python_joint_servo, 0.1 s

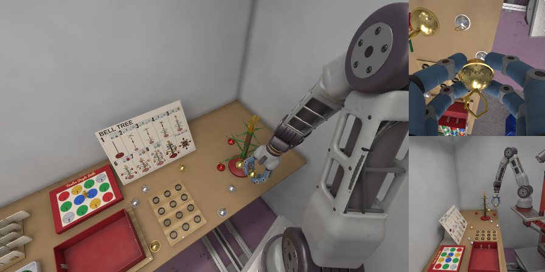R joints 50 19 141 34 31 104, 474 -189 229, 15 28 -95, -99 12 -12, 19, tips 19 -18 146, 18 17 146, -18 16 146, -18 -18 146. Torso joints 521. Base. Camera 359 223 939, 43 -46 -78, -73 -68 0
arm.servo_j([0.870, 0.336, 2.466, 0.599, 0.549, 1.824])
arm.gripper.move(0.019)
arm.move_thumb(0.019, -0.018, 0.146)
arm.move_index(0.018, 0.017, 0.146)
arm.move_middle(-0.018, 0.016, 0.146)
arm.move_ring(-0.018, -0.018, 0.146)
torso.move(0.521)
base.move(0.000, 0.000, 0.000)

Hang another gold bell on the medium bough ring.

arm.servo_j([1.029, 0.419, 2.401, 0.560, 0.536, 1.868])
arm.gripper.move(0.004)
arm.move_thumb(0.018, -0.011, 0.144)
arm.move_index(0.018, 0.007, 0.142)
arm.move_middle(-0.018, 0.007, 0.142)
arm.move_ring(-0.018, -0.006, 0.142)
